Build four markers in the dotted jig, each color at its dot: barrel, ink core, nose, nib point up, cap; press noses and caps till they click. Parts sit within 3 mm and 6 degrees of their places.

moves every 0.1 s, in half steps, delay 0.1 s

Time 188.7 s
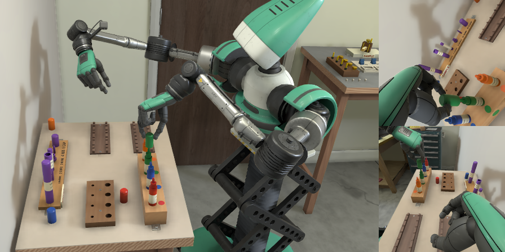C530 R438661580557582497495500400021t515522624i515572626m507543574r490540566l478539560e478648646 L482662511496594466600503496009t515470624i515437625m506455563r489457556l478458551e565642468

L498516502
L500516500
L500518500
L500518500
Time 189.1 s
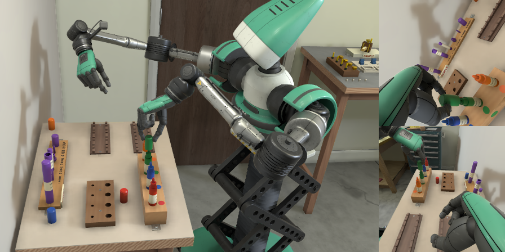C530 R438661581557582497495500400021t515522624i515572626m507543574r490540566l478539560e478648646 L482664511496594466600503496009t515470624i515437625m506455563r489457556l478458551e565643468

L500516500
L502510500
L502510500
L500510500t500491498i502510497
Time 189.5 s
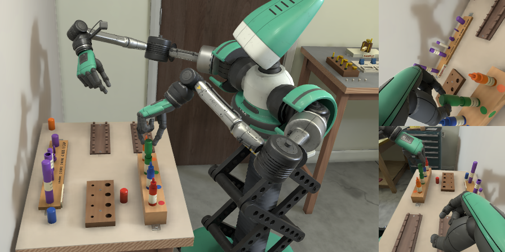C530 R438661580557582497495500400021t515522624i515572626m507543574r490540566l478539560e478648646 L482668511496594466600503496009t515470624i515437625m506455563r489457556l478458551e566645467

hold
hold
hold
hold
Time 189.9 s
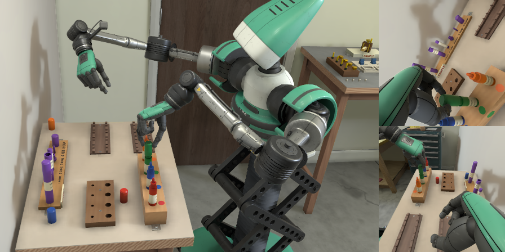C530 R438661580557582497495500400021t515522624i515572626m507543574r490540566l478539560e478648646 L482669511496594466600503496009t515470624i516438625m506455563r489457556l478458551e566645467

hold
hold
L502498502
hold
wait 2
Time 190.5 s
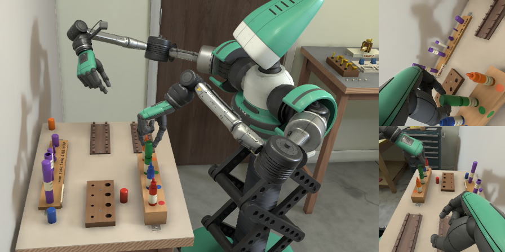C530 R438661581557582497495500400021t515522624i515572626m507543574r490540566l478539560e478648646 L482669511496594466600503496009t515470624i516438625m506455563r489457556l478458551e566645467

L500508500
L502514502500500502500t501493498i501507498
Lt500498499i500502499
L502502500498500502500t500501500i500499500
L500496500t500501500i500499500
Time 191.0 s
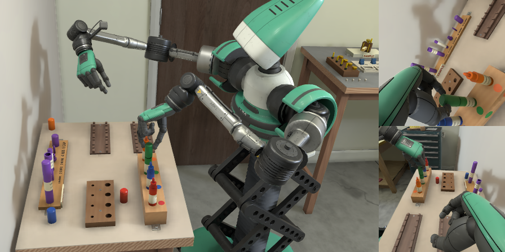C530 R438661580557582497495500400021t515522624i515572626m507543574r490540566l478539560e478648646 L482671511495594466600504496010t515471624i516437625m506455563r489457556l478458551e566646467

L500492500502500500500t500502500i500498500
L500486498508500497500t500502500i500498500
L500482496516500496500t500502500i500498500
L498480496519502494500i500498500m500501504r500501502l500501501
